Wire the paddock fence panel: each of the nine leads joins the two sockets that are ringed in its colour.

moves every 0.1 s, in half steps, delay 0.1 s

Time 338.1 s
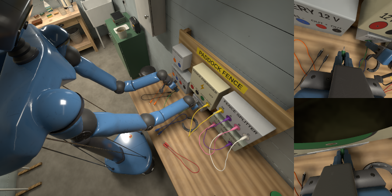C556 R561744384537586534542517411011e472674324 L527725411547588505542482411011e421683398

hold
hold
hold
R500500500500500500519
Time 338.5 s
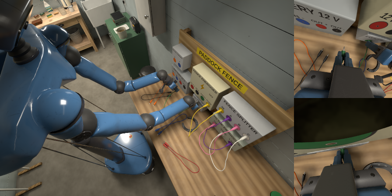C556 R561744384537586534542517411011e472674324 L527725411547588505542482411011e421683398

hold
hold
hold
hold
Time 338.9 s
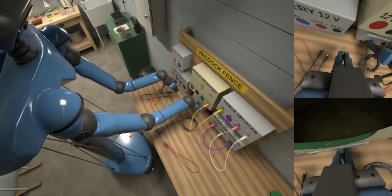C556 R561744384537586534542517411024e472674324 L527725411547588505542482411011e421683398

hold
hold
R498494499
R499486497501500498500
R493474492502500496500
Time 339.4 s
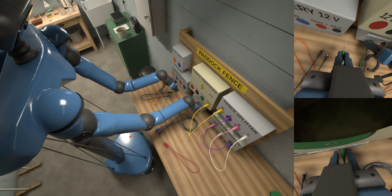C556 R561743384538586534542517411030e472675323 L527725411547588505542482411011e421683398

R480462483
R465456476502500496500 L500498496
R455456470504500493500 L501496489498500499500
R447462462506500492500 L505492482496500495500
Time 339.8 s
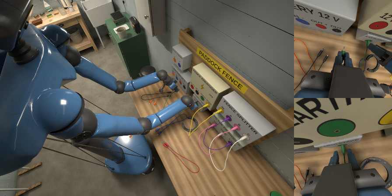C556 R557736381540585535542517411030e465680319 L528725410547588504542482411011e421683398

R441466457508500488500 L509488473493500492500
R438464446506500488500 L512486459491500491500
R435460433505500489500 L515482445489500490500
R438454419505502491500 L521474432488502487500
